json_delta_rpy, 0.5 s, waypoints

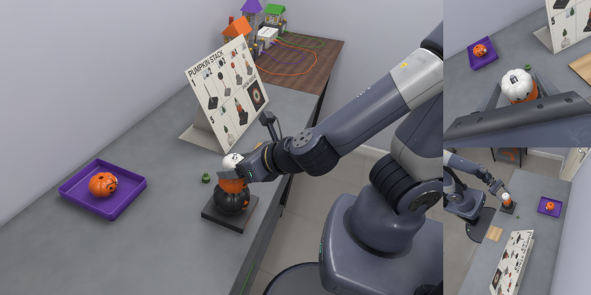R 427 88 164, 75 -22 -63, -29 -96 -1, 74. Base. Camera 259 574 630, 30 -72 -63, -91 -41 3

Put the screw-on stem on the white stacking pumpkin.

{"arm": {"position": {"x": 9.0, "y": -4.5, "z": 30.6}, "rotation": {"roll": 4.1, "pitch": 13.0, "yaw": -0.2}}, "base": {"forward": 0.0, "left": 0.1, "turn_left": 0.0}}
